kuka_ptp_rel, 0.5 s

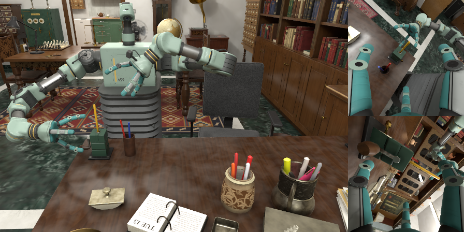R joints 49 54 -58 86 -44 74 65, 490 -162 123, 0 100 -5, 0 5 100, 142, tips 0 -82 147, 71 41 147, -71 41 147. L joints 97 43 -69 123 -98 72 -41, 428 20 297, 18 -72 -67, -34 -69 64, 142, tips 0 82 147, 72 -41 147, -71 -41 147. Torso joints 271. Camera 1396 204 607, -91 2 -42, 2 100 0

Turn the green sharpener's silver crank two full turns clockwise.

R: PTP_REL {A1 -5.40, A2 5.28, A3 1.40, A4 9.83, A5 2.99, A6 -5.81, A7 0.30}
